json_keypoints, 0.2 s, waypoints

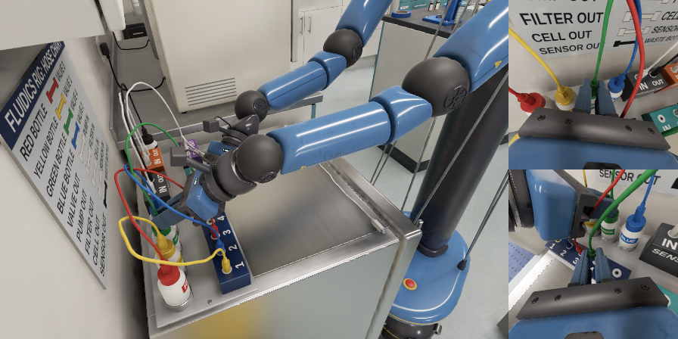R 753 103 89, 63 53 -57, 65 -76 0, 13. L 848 133 114, 79 -28 -55, -36 -93 -4, 13. Base. Camera 795 562 517, -23 -75 -62, -94 34 -7
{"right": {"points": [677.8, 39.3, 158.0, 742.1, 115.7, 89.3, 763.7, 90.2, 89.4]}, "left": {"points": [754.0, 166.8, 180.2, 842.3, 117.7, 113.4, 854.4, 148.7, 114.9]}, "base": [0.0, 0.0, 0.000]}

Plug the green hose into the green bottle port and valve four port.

{"right": {"points": [682.4, 39.4, 155.0, 750.7, 110.8, 86.1, 763.9, 95.2, 86.1]}, "left": {"points": [755.6, 166.2, 171.5, 844.8, 123.6, 102.7, 852.1, 142.4, 103.5]}, "base": [0.1, 0.1, 0.000]}
